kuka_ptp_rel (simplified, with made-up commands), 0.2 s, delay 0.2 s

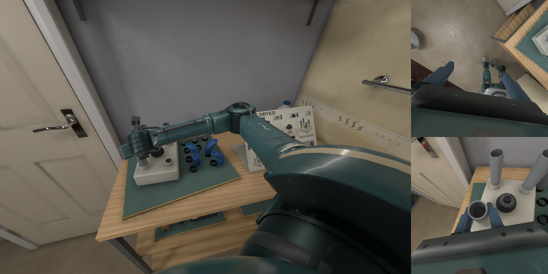R joints 83 36 -92 105 33 -74 -97, 591 -128 186, 77 -4 -64, -6 -100 -1, 34. L joints -23 143 40 74 136 -105 20, 433 323 496, 0 0 -100, 0 -100 0, 110. Torso joints 467. Base. Head -41 36. Camera 93 -57 549, 61 -53 -58, -66 -75 0

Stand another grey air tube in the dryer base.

R: PTP_REL {A1 0.21, A2 0.18, A3 0.11, A4 0.57, A5 -0.24, A6 -0.39, A7 0.18}
R: GRIP(53.1)
L: PTP_REL {A1 0.27, A2 -0.16, A3 -0.01, A4 0.33, A5 -0.01, A6 0.00, A7 0.15}
